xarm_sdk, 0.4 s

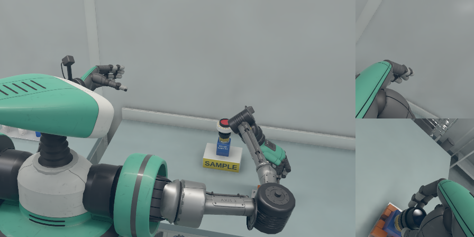R 454 -495 115, 1 -1 -100, 4 -100 1, 36, tips 16 21 125, 24 70 126, 6 74 125, -10 41 63, -21 39 57. L 484 -13 374, 38 -90 -20, -92 -38 0, 96, tips 15 12 123, 21 -106 124, 4 -106 125, -13 -107 122, -28 -104 102. Base. Camera -754 -450 1126, 81 17 -57, 22 -98 1
right.set_servo_cartesian([454.0, -495.0, 115.3, 179.4, -0.3, 2.2])
right.set_gripper_position(320)
right.move_thumb(15.6, 20.8, 124.6)
right.move_index(23.7, 70.4, 125.6)
right.move_middle(6.5, 73.5, 125.3)
right.move_ring(-10.0, 40.6, 63.2)
right.move_little(-21.5, 39.2, 57.3)
left.set_servo_cartesian([483.8, -13.5, 373.7, -178.6, -78.3, -68.9])
left.set_gripper_position(850)
left.move_thumb(15.0, 12.0, 123.1)
left.move_index(21.1, -105.6, 124.2)
left.move_middle(4.0, -106.2, 125.3)
left.move_ring(-12.6, -106.9, 121.5)
left.move_little(-28.1, -104.4, 102.2)
base.move(0.0, 0.0, 0.0)

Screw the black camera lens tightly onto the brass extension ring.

right.set_servo_cartesian([452.5, -496.5, 115.1, 179.8, 0.5, 46.1])
right.set_gripper_position(389)
right.move_thumb(15.7, 15.9, 124.6)
right.move_index(23.7, 74.2, 126.0)
right.move_middle(6.5, 77.6, 125.3)
right.move_ring(-10.1, 40.7, 64.0)
right.move_little(-21.1, 39.3, 58.3)
left.set_servo_cartesian([482.7, -13.4, 374.1, -178.4, -78.3, -69.1])
base.move(-0.1, 0.0, 0.0)
